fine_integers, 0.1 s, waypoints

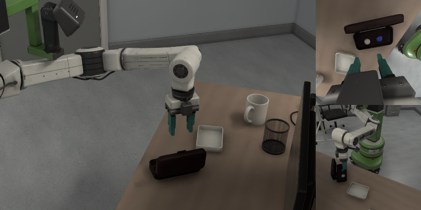R 798 351 892, 0 0 -100, -69 -72 0, 51. Camera 1301 -828 1765, -38 76 -52, 89 46 2
79798,35104,89227,-29149,11714,-5,5051

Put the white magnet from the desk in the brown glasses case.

done
